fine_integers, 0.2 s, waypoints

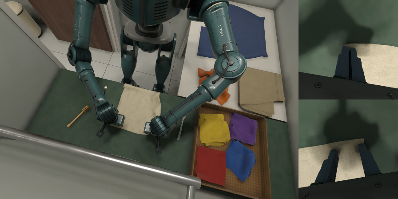R 519 -79 793, 1 0 -100, -6 -100 0, 38. L 540 135 819, 0 1 -100, -6 -100 -1, 2. Base. Camera 638 89 1530, -36 -2 -93, -17 99 5
51924,-7899,79328,31392,-956,148,3762,54022,13532,81873,-31346,944,17,176,0,0,0

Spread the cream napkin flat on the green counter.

51914,-7894,79032,31467,-865,100,3494,54046,13525,81849,-31334,838,18,0,1,-5,1
